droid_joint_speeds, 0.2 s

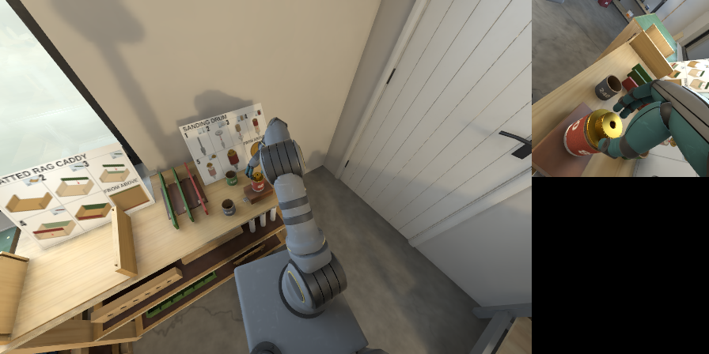R joints -8 44 -27 78 -130 -87 46, 501 12 145, 1 0 -100, -25 97 -1, 40, tips 12 13 104, 20 66 105, 5 66 105. Torso joints 539. Base. Camera 13 134 727, 61 -20 -77, -32 -95 0

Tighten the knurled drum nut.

[0.00, 0.25, 0.07, -0.45, -0.32, -0.40, -0.49, 0.61, -0.001, 0.025, 0.000, 0.000, -0.025, 0.000, 0.000, -0.025, 0.000, 0.000, 0.000, 0.000, 0.00]
